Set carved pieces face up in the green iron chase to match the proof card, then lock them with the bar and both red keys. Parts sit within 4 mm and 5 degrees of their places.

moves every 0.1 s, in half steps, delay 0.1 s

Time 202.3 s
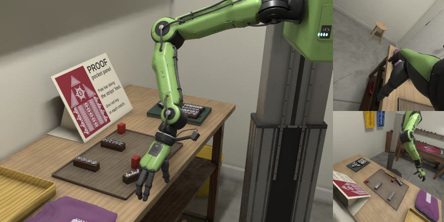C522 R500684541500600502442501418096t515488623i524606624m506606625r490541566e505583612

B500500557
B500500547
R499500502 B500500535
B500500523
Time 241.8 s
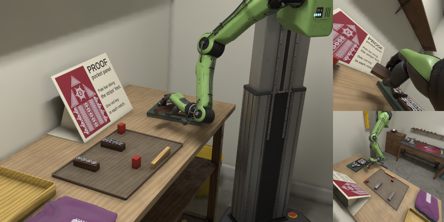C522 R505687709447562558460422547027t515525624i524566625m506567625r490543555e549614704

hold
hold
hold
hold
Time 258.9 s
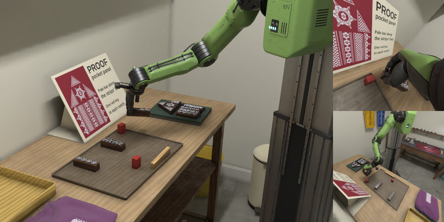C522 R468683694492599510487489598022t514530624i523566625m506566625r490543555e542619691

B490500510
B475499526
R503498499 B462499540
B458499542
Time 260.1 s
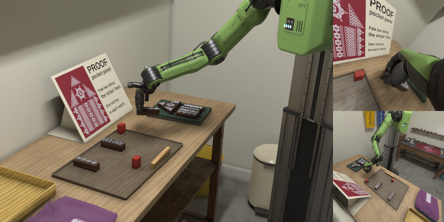C522 R480683701492599510483488598022t514530624i523566625m506566625r490543555e552618699

B500500429
B500500423
R503498499500502500500 B500500422
R504498500 B500500422
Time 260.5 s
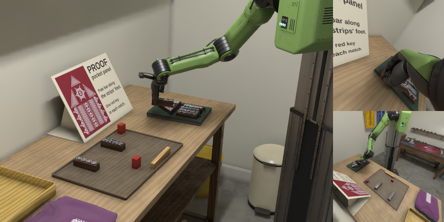C522 R496683732495599512504488599022t514530624i523566625m506566625r490543555e566618713

B500500426
B500500432
B500500441
R498498499 B500500452
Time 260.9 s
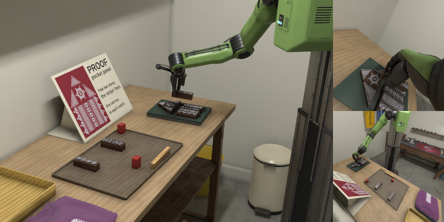C522 R519683758497599513525488596022t514530624i523566625m506566625r490543555e584618725

B500500465
B500500478
R499498497
R498498496500498500500
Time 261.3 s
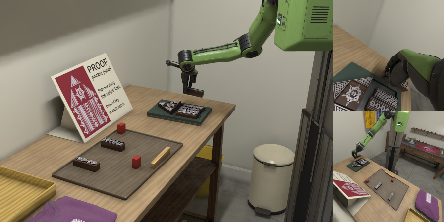C522 R531683768498599513534489593022t514530624i523566625m506566625r490543555e594618730

hold
hold
hold
R499506502500502500500
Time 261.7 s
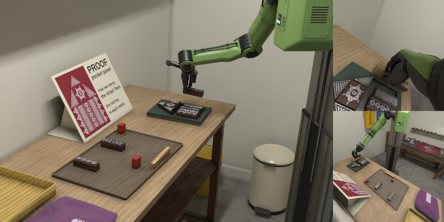C522 R530683767498599513533489594022t514530624i523566625m506566625r490543555e595619730

R498514503499504502500
R497524505496506502500
R496530507496506502500
R497532505495506504500
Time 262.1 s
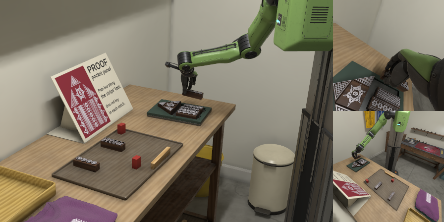C522 R530686768497599511536491593022t514530624i523566625m506566625r490543555e593619729

R500532504496504502500
R501526503496502502500
R500522500
R500522500496500502500
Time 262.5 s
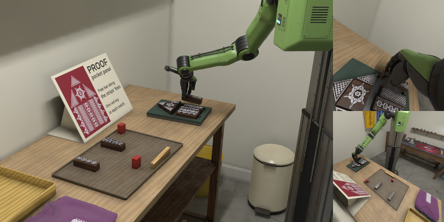C522 R529693769496600508539494592022t514530624i523566625m506566625r490543555e590620726

R498520499
R494514498497500501500
R492508497497500501500
R493504496
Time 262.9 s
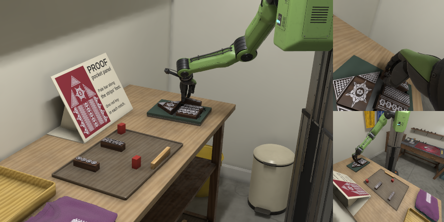C522 R529696769495600506539497592022t514530624i523566625m506566625r490543555e588621725

R493500496
R495500497499500502500m500484492
R497504498t503527490
R499506497
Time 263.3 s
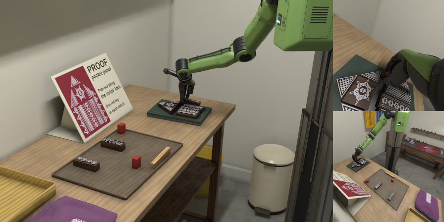C522 R527697768494600505539498592022t514530624i523566625m506566625r490543555e587621724

R500508500498500499500
R500508500
R499508497
R499506497499498502500
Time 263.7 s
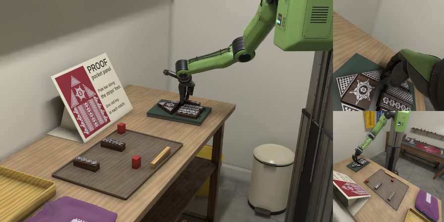C522 R527699768494600504539499592022t514529624i523566625m507566625r490543555e586621723

R499504497
R501504498
R500506500498498499500t504528489
R498508499498498496500
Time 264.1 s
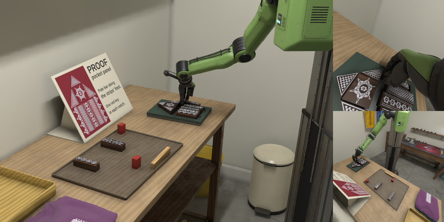C522 R527700768494600503538499593022t514529624i523566625m507566625r490543555e586622723

R497508501496498495500
R497508501496498495500
R498506499496498495500
R498504499498498496500
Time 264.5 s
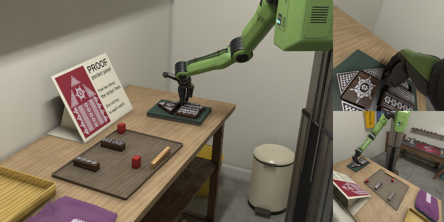C522 R527702768497600501536501593022t514529624i523566625m507566625r490543555e584622722

R499504502
R500504500498500499500
hold
hold
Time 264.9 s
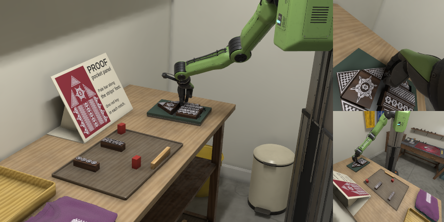C522 R527702768498600499535501593022t514529624i523566625m507566624r490543555e582621722

Rt503522493i499490497m499488495
Rt501508498i500497499m500496499
Rt500499500i500501500m500501500
Rt500498500i500502500m500502500
Rt500497500i500503500m500503500
hold
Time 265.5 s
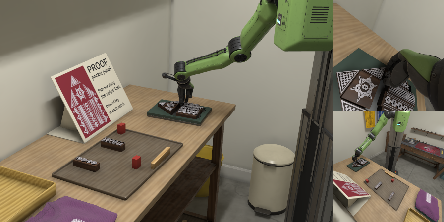C522 R527702768499600499535501593026t514527624i523567625m507568625r490543555e582621721

R500500500i500503500m500502500
R500492500501500498500
R502482501i499502500
R502470501506500499500t500498500i500499500m500499500r500499503
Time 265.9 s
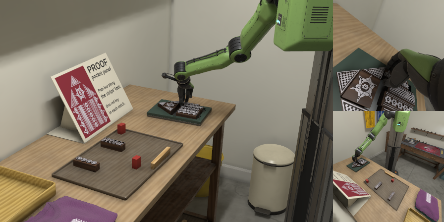C522 R527702768499600500536501593030t514525624i523570625m507570625r490543555e582621722

R503460499507500497500i500499500r500497506
R499438502509502494500i501499500r500497507
R489420503508504491500t501503500i501497500m499498500r500499508
R468416491504494493500t501507499i500498500r500500505
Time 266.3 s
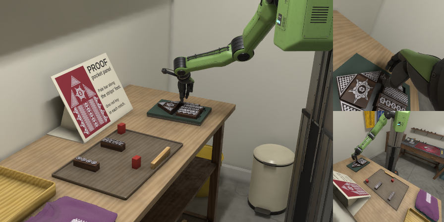C522 R527693768501600504536496593031t514523624i523570625m507569625r490540561e585620725

R444422476498478496500t501502500i500498500
R431422466495464497500t501507498i499497499m500496499r500500499
R424420459493456496500t500498500i500501500m500501500r500500501
R423418456493454496500t500506499i500497500m500498500r500500499
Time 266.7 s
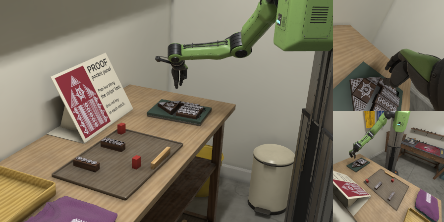C522 R517676764504600505523494597023t515528623i523567625m506567625r490540566e583617727

R428416457497456498500t501511497i500495499m500495498r500500497
R435420457498458499500t501514497i499493499m500493498r500500497
R441424458500460500500t499493502i500503501m500502501r500500502
R447426460502462501500
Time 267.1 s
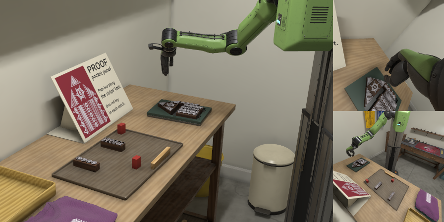C522 R503659755505600504491497600008t516539621i523562624m506562623r490540563e578615727

R453430461502466504500t499488503m500505502
R463444469502472504500
R474462477502480501500
R487480487502490501500
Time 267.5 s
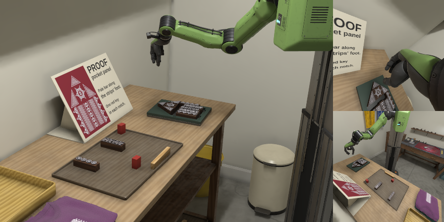C522 R493645748502600507467495594025t515527624i523567626m506567625r490540566e573613726

hold
R500500500500500500500
hold
hold
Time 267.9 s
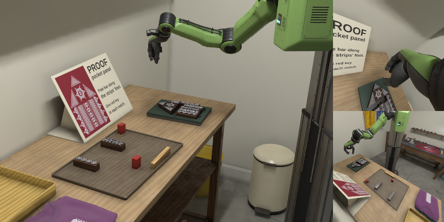C522 R491642747502600507462494592025t515527624i523567626m506567625r490540566e572613726

hold
B493500508
B481500522
B467499539
R507494497 B456498554
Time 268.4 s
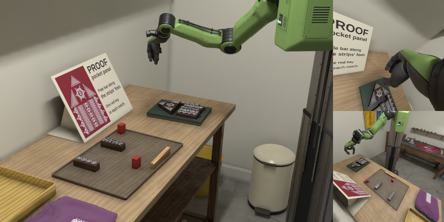C522 R491643744502600507460494592025t515527624i523567626m506567625r490540566e573613725

B448497564
B442496570
R500500500 B439496573
B441496570
